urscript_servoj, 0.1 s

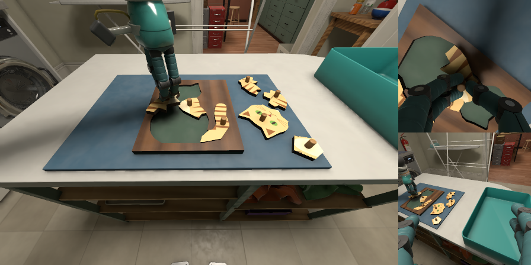R joints -21 42 82 119 -62 92 -121, 216 -500 330, 79 45 -42, 47 -88 -6, 126, tips 0 -75 146, 12 74 147, -12 74 147. L joints 72 37 -60 96 -108 95 104, 449 77 71, -3 0 -100, 82 57 -3, 1, tips 0 9 146, 12 -10 147, -12 -9 147. Torso joints 473. Base. Head 0 50. Camera 185 0 240, 64 0 -77, 0 -100 0
servoj([-0.3733, 0.7315, 1.4377, 2.0825, -1.0818, 1.6032, -2.1179]) # right
rq_move(0) # right
set_thumb([0.000, -0.075, 0.146]) # right
set_index([0.012, 0.074, 0.147]) # right
set_middle([-0.012, 0.074, 0.147]) # right
servoj([1.2569, 0.6464, -1.0428, 1.6722, -1.8843, 1.6610, 1.8069]) # left
rq_move(253) # left
set_thumb([0.000, 0.009, 0.146]) # left
set_index([0.012, -0.010, 0.147]) # left
set_middle([-0.012, -0.009, 0.147]) # left
set_torso([0.473])
set_base([0.000, 0.000, 0.0000])
set_head([-0.0014, 0.8733])

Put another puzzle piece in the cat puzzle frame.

servoj([1.2447, 0.6460, -1.0480, 1.6875, -1.9056, 1.6429, 1.8177]) # left
rq_move(255) # left
set_thumb([0.000, 0.005, 0.145]) # left
set_index([0.012, -0.007, 0.146]) # left
set_middle([-0.012, -0.007, 0.146]) # left
